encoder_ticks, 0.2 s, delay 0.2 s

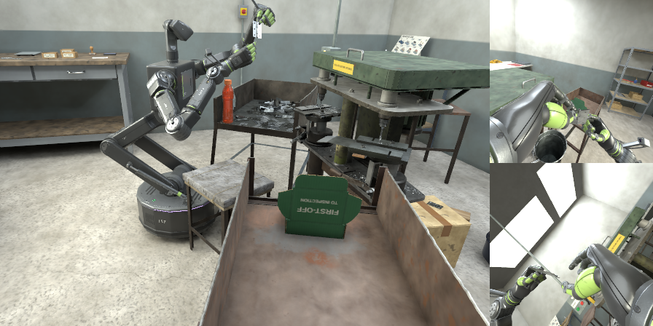R joints 48 46 -21 127 8 -29 143, 480 -153 1141, 33 85 40, 80 -48 36, 16, tips 15 25 124, 15 69 125, 6 44 75, -10 40 66, -21 39 60. L joints 109 13 -45 59 105 -66 36, 501 -66 1232, -22 -81 -53, -81 46 -37, 0, tips 15 -43 123, 17 -52 125, 6 -45 62, -10 -43 56, -22 -42 51. Torso joints 189. Base. Camera 763 -1695 1253, -17 89 -41, 98 20 2
2592,2568,1812,3494,2135,1720,3670,16,15,25,124,15,69,125,6,44,75,-10,40,66,-21,39,60,3287,2197,1533,2723,3242,1301,2458,0,15,-43,123,17,-52,125,6,-45,62,-10,-43,56,-22,-42,51,189,0,0,2048

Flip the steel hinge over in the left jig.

2628,2568,1797,3488,2150,1703,3670,17,15,25,124,16,69,125,6,44,75,-10,40,66,-21,39,60,3289,2195,1533,2720,3242,1300,2458,0,26,-78,101,27,-11,96,6,-45,62,-10,-43,56,-21,-41,52,188,0,0,2048
